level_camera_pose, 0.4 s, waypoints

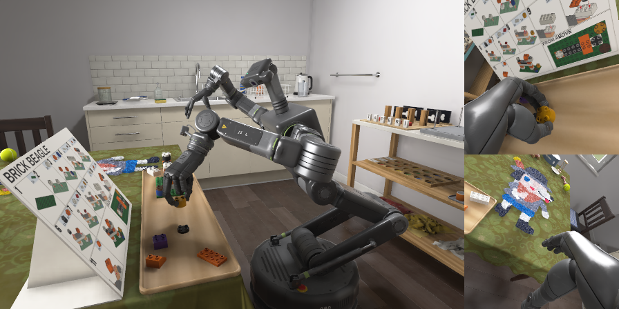R -162 197 1429, 0 100 0, -99 0 -13, 96, tips 15 -12 123, 21 106 124, 4 106 125, -13 107 122, -28 104 102. L -150 332 741, 0 100 -1, 73 0 69, 24, tips 15 -26 124, 24 -65 126, 6 -65 125, -10 -41 57, -22 -41 51. Base. Camera 403, 0 27 96, 100 2 0
R459549607500600500401500487096t500500500i500500500m500500500r500500500l500500500 L462583435500600499573500569024t500500500i500500500m500500500r500500500l500500500 B500500500

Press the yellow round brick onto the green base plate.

L458583459500600500573500568009t503480494i498512496m500508497r500498499l500499499 B499500500
